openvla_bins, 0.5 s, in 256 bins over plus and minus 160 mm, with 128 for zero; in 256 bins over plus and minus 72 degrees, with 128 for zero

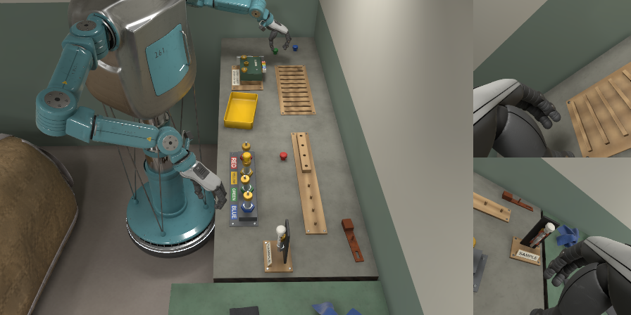R -78 120 1207, 1 71 71, 87 35 -36, 42, tips 15 18 124, 24 75 126, 7 76 125. L 197 -516 1960, 1 71 70, -97 17 -17, 42, tips 15 -18 124, 24 -75 126, 6 -76 125. Base. Camera 1139, -1 -71 -71

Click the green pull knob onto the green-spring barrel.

128 128 128 128 128 128 112 128 128 128 128 128 128 128 128 128 126 89 211 128 112 113 113 128 128 128 128 128 128 128 128 128 128 128 128
